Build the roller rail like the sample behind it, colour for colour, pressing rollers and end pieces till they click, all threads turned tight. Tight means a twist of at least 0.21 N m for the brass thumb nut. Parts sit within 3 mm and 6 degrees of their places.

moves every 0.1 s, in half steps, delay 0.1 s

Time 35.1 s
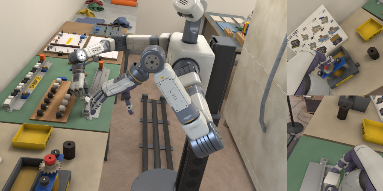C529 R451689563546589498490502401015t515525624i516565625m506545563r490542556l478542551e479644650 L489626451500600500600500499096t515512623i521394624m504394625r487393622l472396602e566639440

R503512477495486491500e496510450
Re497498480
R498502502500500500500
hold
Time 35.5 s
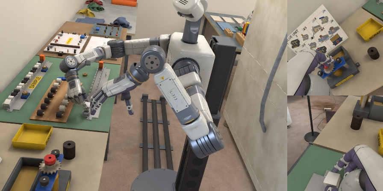C529 R452691559551586500500499400015t515525624i516565625m506545563r490542556l478542551e478645643 L489626451500600500600500499096t515512623i521394624m504394625r487393622l472396602e567639440

hold
R498504498502502502500
R498508500502504502500
R500510500
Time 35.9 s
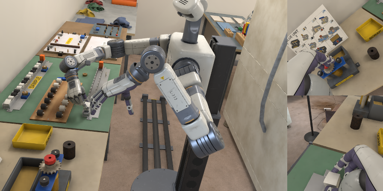C529 R451692559551586500499500400015t515525624i516565625m506545563r490542556l478542551e478645643 L489626451500600500600500499096t515512623i521394624m504394625r487393622l472396602e567639440

R500508500
R504506499
R508504499500500498500
R504504501501500490500
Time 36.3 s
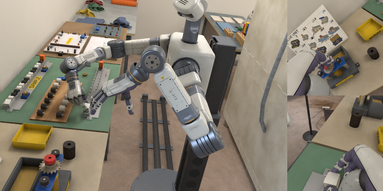C529 R452693558551586500498501400015t515525624i516565625m506545563r490542556l478542551e479646644 L489626451500600500600500499096t515512623i521394624m504394625r487393622l472396602e567639440

R496504501500500482500t503515497r499501500
R492508499499500478500
R494510499499500480500
R496510501500500488500
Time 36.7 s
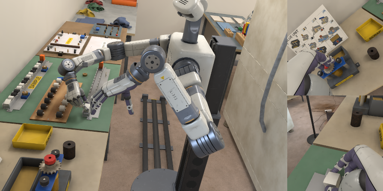C529 R452694559561579499498500400015t515525624i516565625m506545563r490543556l478542551e479648637 L489626451500600500600500499096t515512623i521394624m504394625r487393622l472396602e567639440

R498512500
R500514500
R500516500
R500516500
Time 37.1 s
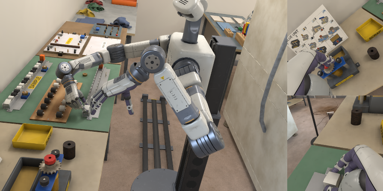C529 R451697559564577499498501400015t515525624i515565625m506545563r489543556l478542551e479650635 L489626451500600500600500499096t515512623i521394624m504394625r487393622l472396602e567639440

R500512500
R500508500
hold
hold
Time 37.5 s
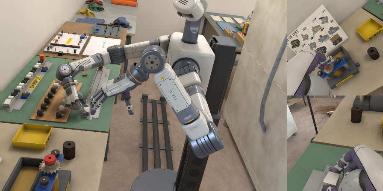C529 R451699559564577499498501400015t516525624i515565625m506545563r489543556l478542551e480650634 L489626451500600500600500499096t515512623i521394624m504394625r487393622l472396602e567639440

hold
R500498500t501507498i501493498
R500494500t500501500i500500501
R500484500500500498500t500498500i500502500
R500476502t500496500i500504500
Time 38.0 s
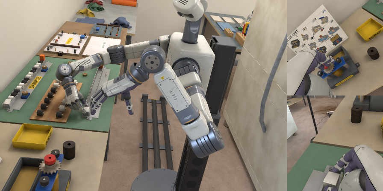C529 R451697559564577499498501400017t515524624i515567626m506545563r489543556l478542551e479650635 L489626451500600500600500499096t515512623i521394624m504394625r487393622l472396602e567639440

R500470500t500493500i500508499m500500502r500499502l500499501
R500468498502500504500m500499507r500500504l501497503e493476511
R502478488510496515500t500498500m500498508r500499504l500499504e490466501
R503492477522494527500m500499507r501497504l501498504
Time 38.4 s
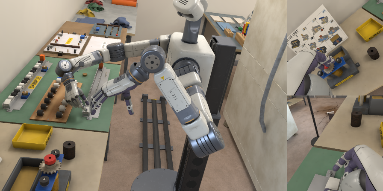C529 R451692558561579502499503400026t515518624i515574625m506544569r490542559l478540553e478645636 L489626451500600500600500499096t515512623i521394624m504394625r487393622l472396602e567639440

R508502467529492541500m500500505r501498504l501499506
R508508465534490546500r500499504
R508512465534490546500m500500502r500501503
R506514469531492540500r500500502
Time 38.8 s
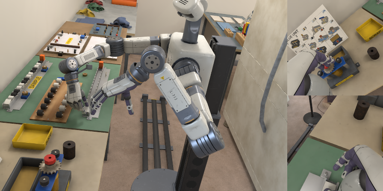C529 R452694552535590525501526404025t515519624i515575625m506544574r490541564l479539559e477636631 L489626451500600500600500499096t515512623i521394624m504394625r487393622l472396602e567639440

R502514482519496526500r500500502
R499514494e503510492
R500514500
R501514504
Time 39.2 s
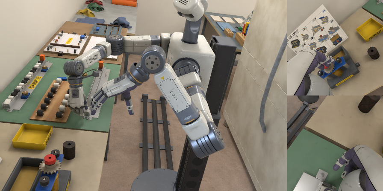C529 R451697550524591533499535406025t515519624i515575625m506543574r490540566l479539559e477635627 L489626451500600500600500499096t515512623i521394624m504394625r487393622l472396602e567639440

R501518506
R501528508t499501500
R500538512
R500546516
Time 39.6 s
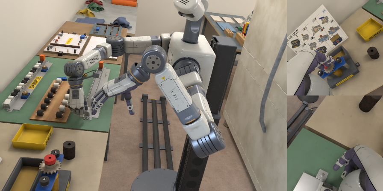C529 R451698550524591534499535406027t515517624i515575625m506543574r490540566l479539559e477636627 L490626451500600500600500499096t515512623i521394624m504394625r487393622l472396602e567639440

R498544518
Rt499504501
Rt499505501
R500542518t498505501
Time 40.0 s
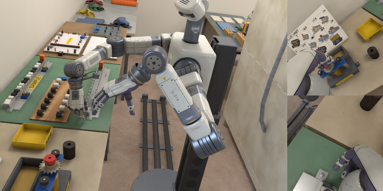C529 R451698550523590536499537407027t516517624i515575625m506543574r490540566l479539559e477636625 L490626451500600500600500499096t515512623i521394624m504394625r487393622l472396602e567639440

R500538518
R502520512t498505501
R501496506t498505501
R502474512492502499500t498504501
R505454526492504501500e493470553
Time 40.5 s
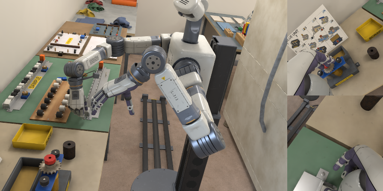C529 R451697551524590535499537407023t515521625i515575625m506543574r490540566l479539559e477635628 L489626451500600500600500499096t515512623i521394624m504394625r487393622l472396602e567639440

R515448556494510503500t500498500
R525456587495514507500
R528462607493518507500t501497499
R529466611493518507500
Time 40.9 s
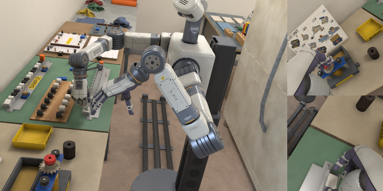C529 R455687563523593530491533406024t514521625i515575625m506543574r490540566l479539559e477629650 L490626451500600500600500499096t515512623i521394624m504394625r487393622l472396602e567639440

R530466609495518507500e533472631
R530466607497518506500e544472625
R530466607497518506500e554476618
R530466609495518507500e566482617
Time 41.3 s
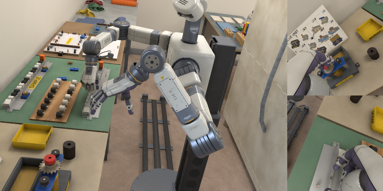C529 R461680586521595523477528407025t515519624i515575625m506543574r490540566l479539559e486624677 L489626451500600500600500499096t515512623i521394624m504394625r487393622l472396602e567639440

R530468609495518507500e575482611
R528466609497518506500
R528466607497516506500
R530466609497516508500
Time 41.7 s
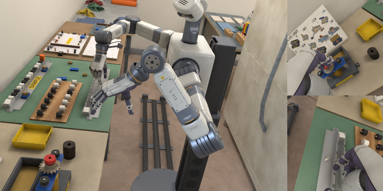C529 R467673608518597517463523410025t515519624i515575625m506543574r490540566l479539559e503621698 L489626451500600500600500499096t515512623i521394624m504394625r487393622l472396602e566639440

R530468609497518508500
R528466609495518507500
R528466607495518507500
R530468607497518506500
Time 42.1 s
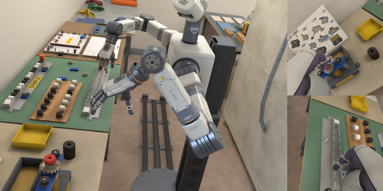C529 R473666630514598511451517414025t515519624i515575625m506543574r490540566l479539559e527622714 L489626451500600500600500499096t515512623i521394624m504394625r487393622l472396602e566639440

R530468607497518506500
R528466609497518508500
R528466609495518509500
R530466607495518507500
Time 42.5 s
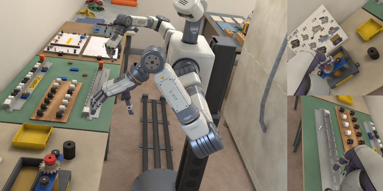C529 R479660652509599507439511421025t515519624i515575625m506543574r490540566l479539559e553624721 L489626451500600500600500499096t515512623i521394624m504394625r487393622l472396602e566639440

R530468607495518507500
R528468607497516506500
R528466607497518508500e584520491 Le498500500
R527468601497516506500
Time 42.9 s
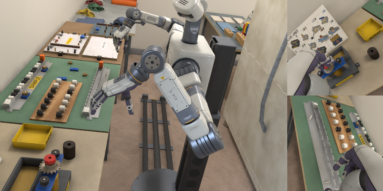C529 R485653674504600503430505429025t515519624i515575625m506543574r490540566l479539559e573627720 L489626451500600500600500499096t515512623i521394624m504394625r487393622l472396602e566639440

R523476582497514506500
R516482562499510504500
R508490533
R502496512500502500500
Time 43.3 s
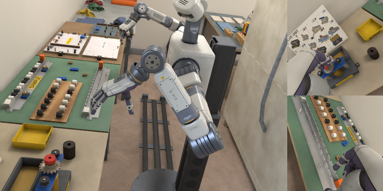C529 R490648689500600500423500436025t515519624i515575625m506543574r490540566l479539559e582629718 L490626451500600500600500499096t515512623i521394624m504394625r487393622l472396602e566639440

hold
hold
B500499500
B500492500
B500479500
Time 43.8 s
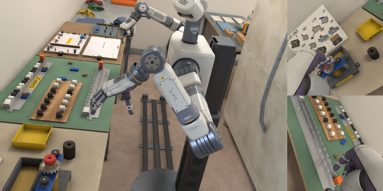C529 R490648690500600500423500436025t515519624i515575625m506543574r490540566l479539559e582629719 L489626451500600500600500499096t515512623i521394624m504394625r487393622l472396602e566639440

B500464499
B500451499
B500442499
B500438499
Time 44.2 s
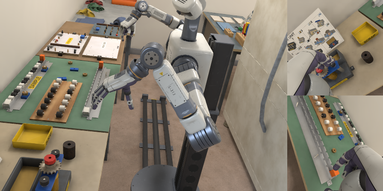C529 R490648706500600500423500436025t515519624i515575625m506543574r490540566l479539559e582629738 L489626467500600500600500499096t515512623i521394624m504394625r487393622l472396602e566639459

B500438499
B500443499
B500452499
B500464499
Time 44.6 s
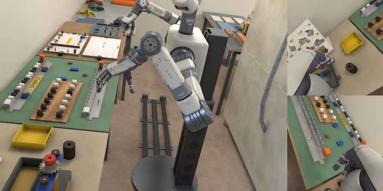C529 R491648732500600500423500437025t515519624i515575625m506543574r490540566l479539559e583629762 L489626493500600500600500499096t515512623i521394624m504394625r487393622l472396602e566639483

B500479499
hold
hold
hold
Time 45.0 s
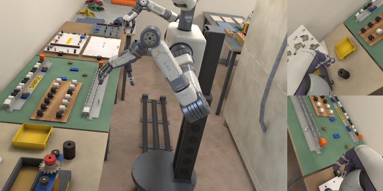C529 R491648740500600500423500437025t515519624i515575625m506543574r490540566l479539559e583629767 L489626501500600500600500499096t515512623i521394624m504394625r487393622l472396602e566639488

hold
hold
hold
hold
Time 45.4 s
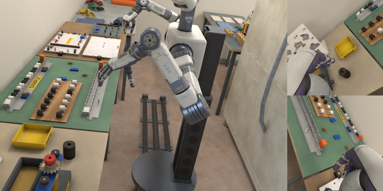C529 R491648739500600500423500437025t515519624i515575625m506543574r490540566l479539559e583629767 L489626500500600500600500499096t515512623i521394624m504394625r487393622l472396602e566639488

hold
hold
hold
hold
